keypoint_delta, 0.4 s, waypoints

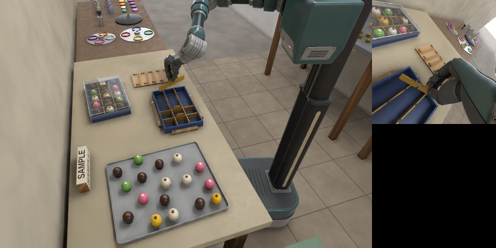R -60 602 944, -6 100 6, -67 -9 73, 0, tips 15 38 125, 24 51 126, 6 52 126, -10 42 56, -22 42 51. Base. Camera 1559, 0 68 73, 100 0 0

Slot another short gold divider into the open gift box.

R508507437502500500515500507t502514495i498493497m499494496r500500500l501499501 B500500500
